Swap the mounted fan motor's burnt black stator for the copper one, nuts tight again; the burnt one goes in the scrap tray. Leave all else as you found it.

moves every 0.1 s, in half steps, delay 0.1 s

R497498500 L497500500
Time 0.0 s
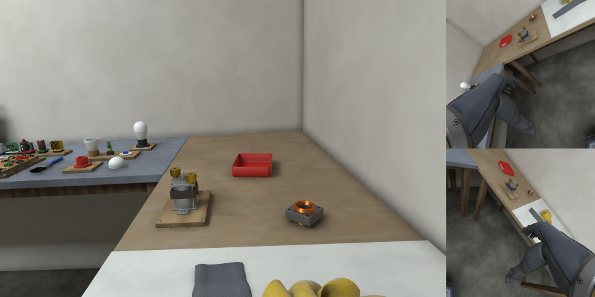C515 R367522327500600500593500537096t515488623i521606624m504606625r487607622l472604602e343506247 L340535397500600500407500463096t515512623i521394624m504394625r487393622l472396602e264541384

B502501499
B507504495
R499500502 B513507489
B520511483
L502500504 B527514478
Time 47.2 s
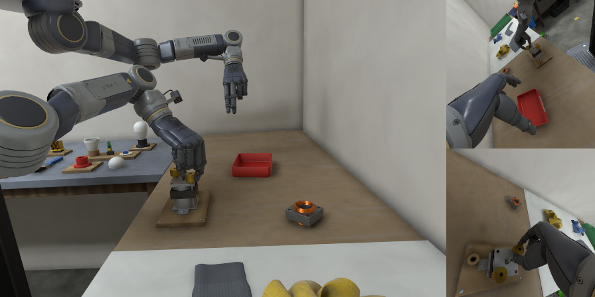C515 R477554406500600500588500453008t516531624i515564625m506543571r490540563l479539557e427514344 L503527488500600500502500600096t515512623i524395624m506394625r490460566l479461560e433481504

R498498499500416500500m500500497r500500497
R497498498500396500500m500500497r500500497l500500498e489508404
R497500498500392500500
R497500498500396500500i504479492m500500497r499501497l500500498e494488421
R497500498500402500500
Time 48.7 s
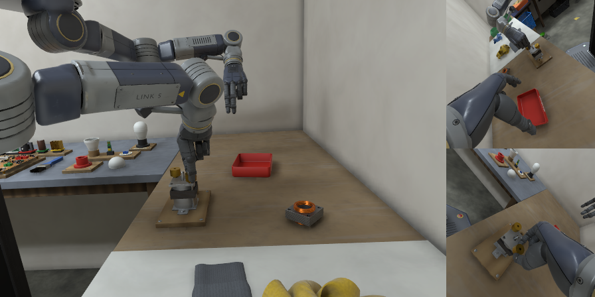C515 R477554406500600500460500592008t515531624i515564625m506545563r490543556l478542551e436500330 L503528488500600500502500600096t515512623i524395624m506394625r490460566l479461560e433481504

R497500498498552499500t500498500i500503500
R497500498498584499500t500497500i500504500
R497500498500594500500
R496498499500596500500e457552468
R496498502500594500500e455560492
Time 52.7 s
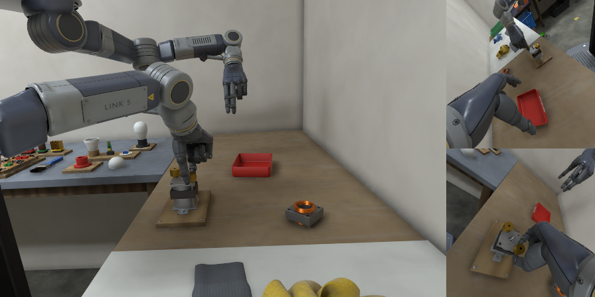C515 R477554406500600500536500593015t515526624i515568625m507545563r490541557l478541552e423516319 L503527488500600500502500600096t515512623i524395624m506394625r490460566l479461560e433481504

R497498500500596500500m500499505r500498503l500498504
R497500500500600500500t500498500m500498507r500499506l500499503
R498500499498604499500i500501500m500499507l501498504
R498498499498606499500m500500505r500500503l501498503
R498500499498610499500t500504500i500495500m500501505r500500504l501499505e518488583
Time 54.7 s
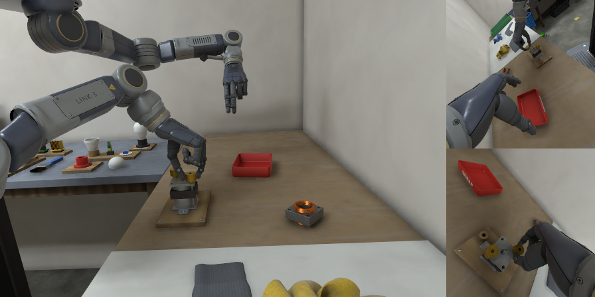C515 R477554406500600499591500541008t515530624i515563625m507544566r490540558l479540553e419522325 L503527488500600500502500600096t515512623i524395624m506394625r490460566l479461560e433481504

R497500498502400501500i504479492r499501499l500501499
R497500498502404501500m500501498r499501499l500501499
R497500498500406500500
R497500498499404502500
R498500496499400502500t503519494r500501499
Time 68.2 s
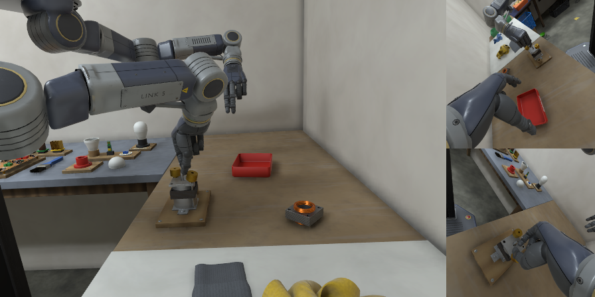C515 R476552407500600501456499590018t517523623i515570625m506543574r490540566l479539559e433506335 L503527488500600500502500600096t515512623i524395624m506394625r490460566l479461560e433481504

R498502499500502500500t499501501i500500501
R498508496498506499500t503512501i499498500
R498510496497526500500t505515501
R498506496497560500500t503509500
R498500496500582500500
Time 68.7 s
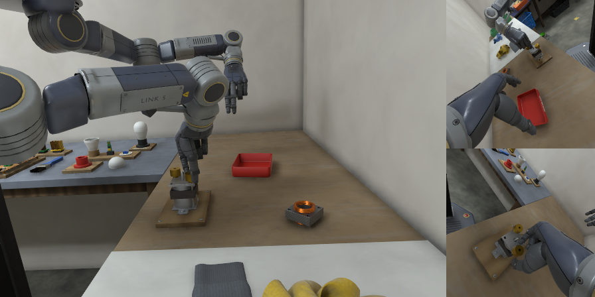C515 R477554406500600499470501595021t514522625i514571626m506543574r490540566l479539559e430510330 L503527488500600500502500600096t515512623i524395624m506394625r490460566l479461560e433481504

R497496498501588498500i500499500
R497496500501588498500t500504500i500492500e459538468
R496498502501588498500t500505500
R497498500500568500500t500505500i501492500
Rt500505500i501492500
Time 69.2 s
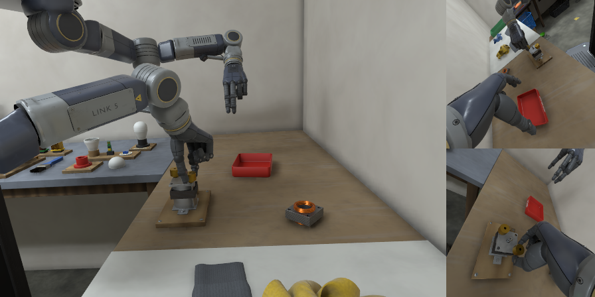C515 R477554406500600500549500587012t515527625i515565626m506543574r490540566l479539559e419521323 L503527488500600500502500600096t515512623i524395624m506394625r490460566l479461560e433481504

R498500499500504500500t500501499i501495499
R498500499500496500500t500508498i501489497m500500499r500500499l500500499
R498500496500492500500t501515495i502484494m500500497r500500497l501500497
R497500498500490500500t502520494i504479492
R498498496500472500500t502521493i504478491m500500497r500500497
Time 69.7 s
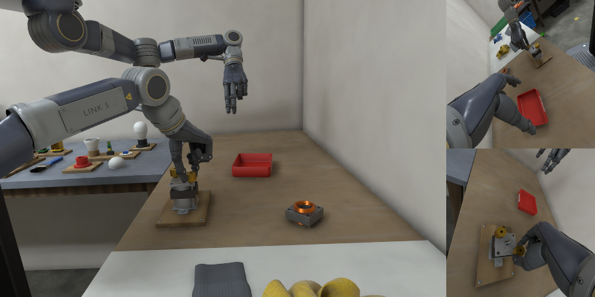C515 R477554406500600500552500586009t515529624i515562626m506544573r491540564l479539558e419521323 L503527488500600500502500600096t515512623i524395624m506394625r490460566l479461560e433481504

R498498496500442500500t502521493i504478491m500500497r500500497l501500498
R497498498500422500500m500500497l500500498
R498498496500416500500m500500497r500500497l500500498
R498498499500416500500m500500497r500500497l500500498
R498496499500416500500
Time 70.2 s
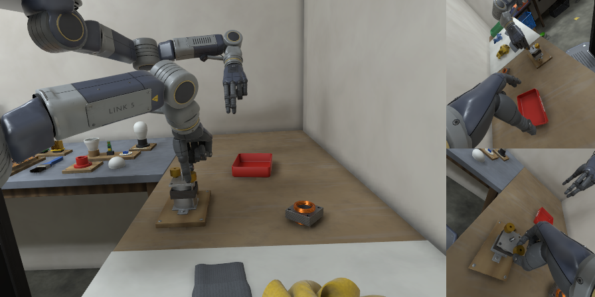C515 R477554406500600500493501600008t515530624i517562626m506544568r491540560l479539554e429511328 L503527488500600500502500600096t515512623i524395624m506394625r490460566l479461560e433481504

R498492499502434501500m500500497r499501498l500501498
R498490499502468501500
R498488499m500500497
Rm500501498r500501499l500501499
hold
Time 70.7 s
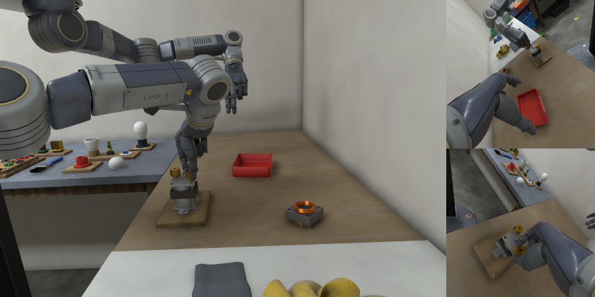C515 R477552406500600500456500590008t515529624i517562626m506544564r490541558l479540552e433505335 L503527488500600500502500600096t515512623i524395624m506394625r490460566l479461560e433481504

hold
Rt503521493m500501499r500501499l500501499
hold
hold
hold
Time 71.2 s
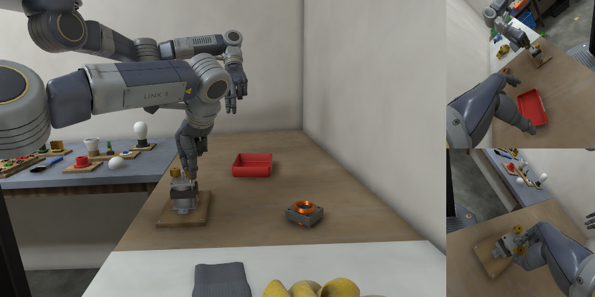C515 R477552406500600500457500590009t516529624i517562626m506545563r490542556l478542551e433505335 L503527488500600500502500600096t515512623i524395624m506394625r490460566l479461560e433481504

hold
R497496498
hold
R497498498
hold
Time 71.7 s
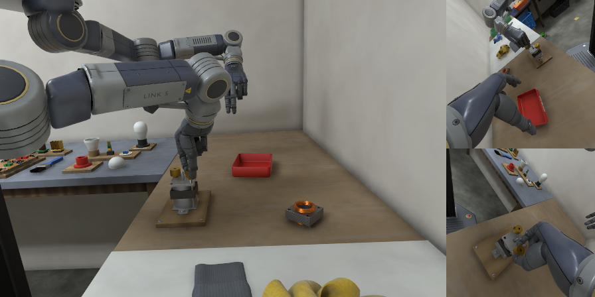C515 R477552406500600500457500590009t516529624i517562626m506545563r490542556l478542551e433505335 L503527488500600500502500600096t515512623i524395624m506394625r490460566l479461560e433481504

Rt504521493r500501499
R497496498
R497486498
R498474496
R499470492
R497472485
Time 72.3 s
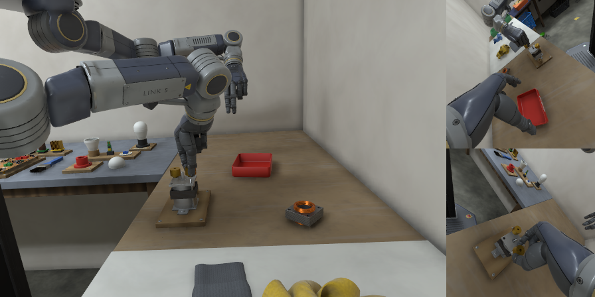C515 R477548405500600500457500590009t517529624i517561626m506545563r490543555l478542551e434504334 L503527488500600500502500600096t515512623i524395624m506394625r490460566l479461560e433481504

R497480482500510500500e499498476
R497490478500520500500
R497496462500528500500
R498498445500534500500
R499500440500536500500
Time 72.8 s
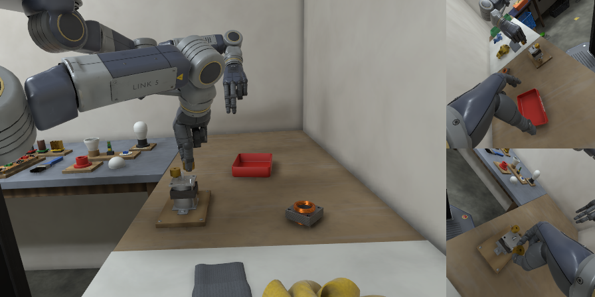C515 R477545398500600500473500596009t517529624i517561626m506545563r490543555l478542551e430508323 L503527488500600500502500600096t515512623i524395624m506394625r490460566l479461560e433481504

R498502442500538500500
R498508448500538500500
R498516455500534500500
R498540460500526500500
R499564463500516500500e464528484
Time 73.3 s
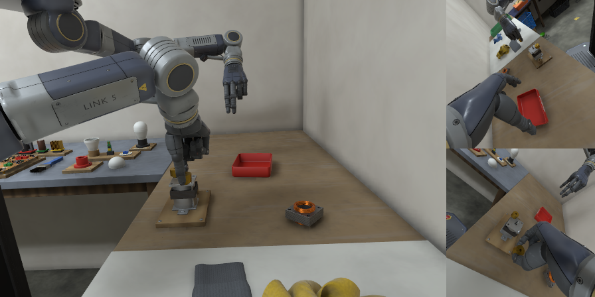C515 R477548384500600500506500600009t517529624i517561626m506545563r490543555l478542551e418518312 L503527488500600500502500600096t515512623i524395624m506394625r490460566l479461560e433481504

R499582476e471526495
R499590492e478524508
R498574499e486518512
R497550500e493510509
R496532499
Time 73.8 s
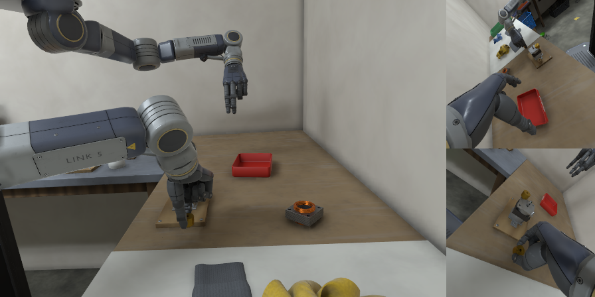C515 R477570380500600500511500599009t517529624i517561626m506545563r490543555l478542551e412523313 L503527488500600500502500600096t515512623i524395624m506394625r490460566l479461560e433481504

R497522498t502516495i502484494
Rt500505499i500494499
Rt500499500i500501500
Rt500498500i500502500
R498500499t500497500i500503500
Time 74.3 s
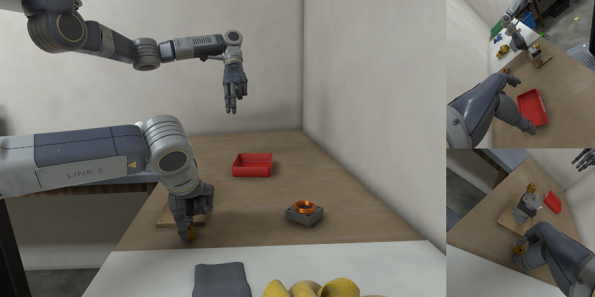C515 R477574380500600500511500599012t517528624i517563626m506545563r490543555l478542551e412524314 L503527488500600500502500600096t515512623i524395624m506394625r490460566l479461560e433481504

Rt500496500i500504500
Rt499492500i499510499m500499505r500499504l500499504
Rt499495500i499508499m500498507l500499503
Rt499497500m500498507r500498507l501498506
R497494500t499499500m500500506r500499503l500499503
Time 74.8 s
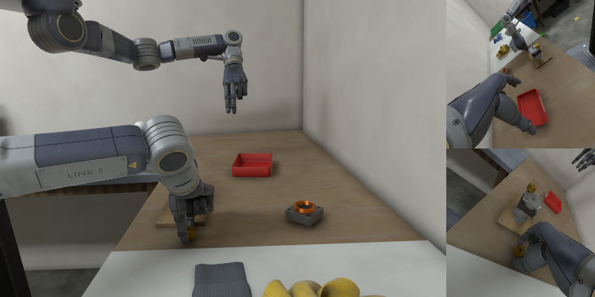C515 R477574380500600500511500599022t516521624i516573625m506544568r490542559l478541554e412524314 L503527488500600500502500600096t515512623i524395624m506394625r490460566l479461560e433481504

R497474500t499500500i499500500m500500505l500500503
R498450499r500500502l500500502
R497432498r500500503
R497422500r500500502
R495420509r500500502l501500501
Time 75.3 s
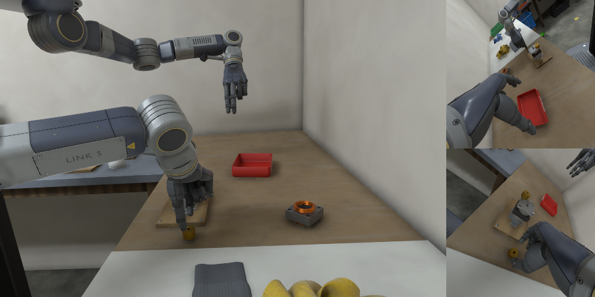C515 R477562380500600500511500599023t515520624i515574625m506543574r490541564l478540558e414521312 L503527488500600500502500600096t515512623i524395624m506394625r490460566l479461560e433481504

R491426518500502500500r500500502l501499502e524476496
R489450520500514500500t500505499i501495499r500500501l501500501e511486496
R491472518500526500500t499500500i500499500r500500501l500500501
R492484517500534500500t500506499i501495499r499500500l500500499
R493490515500536500500t500499501i500501501l500499500
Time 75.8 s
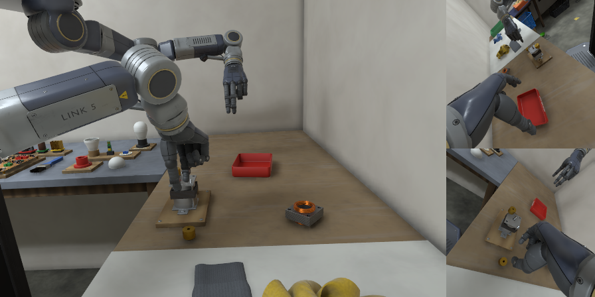C515 R476548384500600500525500597020t515522624i515571625m506543574r490541566l479539560e415520311 L503527488500600500502500600096t515512623i524395624m506394625r490460566l479461560e433481504

R493492515500536500500
R492494517500538500500
R491494518501538498500
R489494520501536498500l500501500
R489496520500536500500
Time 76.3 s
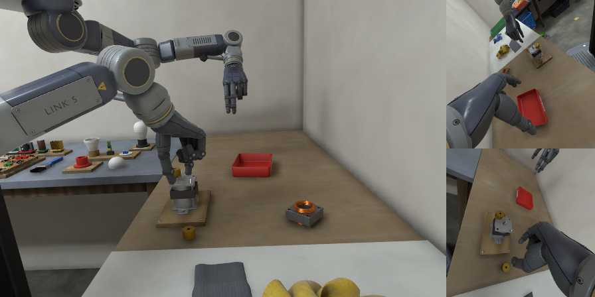C515 R474546389500600500557500582021t515522625i516572626m506543574r490540566l479538560e412524314 L503527488500600500502500600096t515512623i524395624m506394625r490460566l479461560e433481504

R490498522500538500500
R490498522500538500500
R490496522500536500500
R490496522500538500500
R488496524500538500500
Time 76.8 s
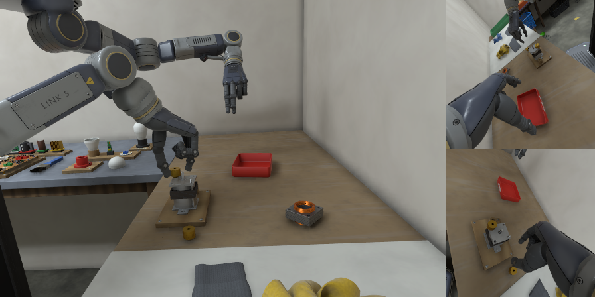C515 R472546396500600500582500557021t515522625i516572626m506543574r490541566l478539559e412526321 L503527488500600500502500600096t515512623i524395624m506394625r490460566l479461560e433481504

R488498524500536500500e515496530
R490498522500536500500e516494531
R490498522498538499500e517494537
R490496522498538499500
R491496524501536498500
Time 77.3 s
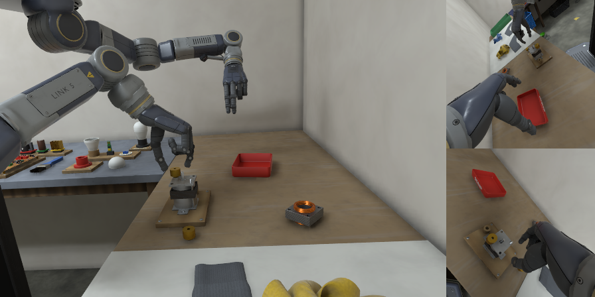C515 R470545403500600500597500524021t515522625i516572626m506543574r490541566l478539559e416525331 L503527488500600500502500600096t515512623i524395624m506394625r490460566l479461560e433481504

R490498522500536500500
R488498524500538500500
R488496524500538500500
R490498522500536500500
R490498522500536500500
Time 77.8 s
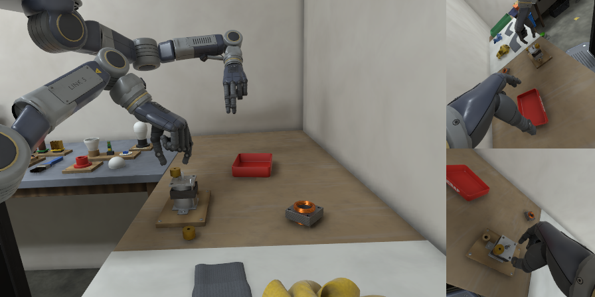C515 R468545410500600500599500489021t515522625i516572626m506543574r490541566l478539559e419522344 L503527488500600500502500600096t515512623i524395624m506394625r490460566l479461560e433481504

R490498522500538500500
R490496522501536498500
R490498515501534498500
R494500508500530500500
R494508508500518500500
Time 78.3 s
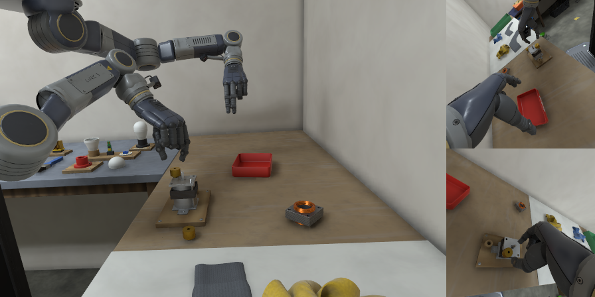C515 R466545415500600500590500456021t515522625i516572626m506543574r490541566l478539559e420518356 L503527488500600500502500600096t515512623i524395624m506394625r490460566l479461560e433481504

R495514509
R496512505
R497506500
R497502500
hold
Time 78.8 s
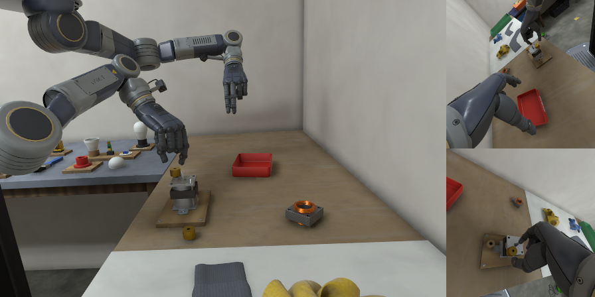C515 R466547417500600500587500451021t515522625i516572626m506543574r490541566l478539559e420518358 L503527488500600500502500600096t515512623i524395624m506394625r490460566l479461560e433481504

hold
hold
R499512502e504496501
R500528503499500502500
R500532500
R497528500
